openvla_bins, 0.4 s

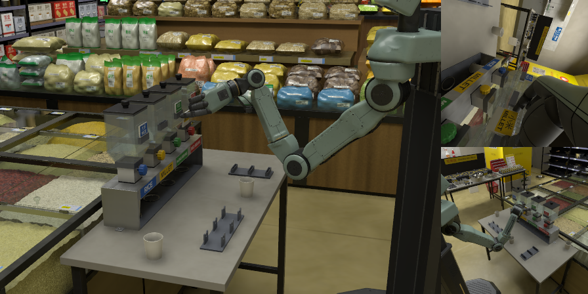R -114 -120 1905, -88 28 39, -30 30 -90, 31, tips 20 21 148, 19 89 150, 8 54 76, -14 51 67. Base. Camera 1512, -1 -95 -32

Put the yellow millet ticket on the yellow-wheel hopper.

87 115 70 131 127 136 35 128 128 128 128 128 128 128 128 128 128 128 128 128 128 128
